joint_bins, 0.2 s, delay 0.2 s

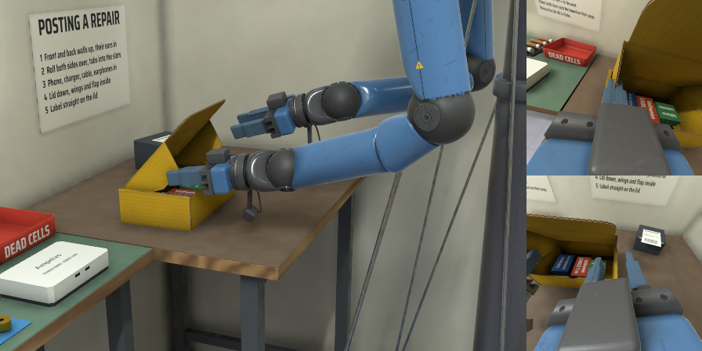R joints -50 -17 105 -67 -44 59, 450 4 162, 95 14 -29, 22 -94 25, 41. L joints -12 -22 92 -116 -24 123, 480 213 102, 98 17 -15, 17 -98 4, 2. Torso joints 745. Base. Camera -241 1262 492, 43 -85 -29, -89 -45 0

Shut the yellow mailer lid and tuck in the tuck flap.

129 137 147 162 104 62 131 128 128 128 128 128 128 0 128 128 128 128
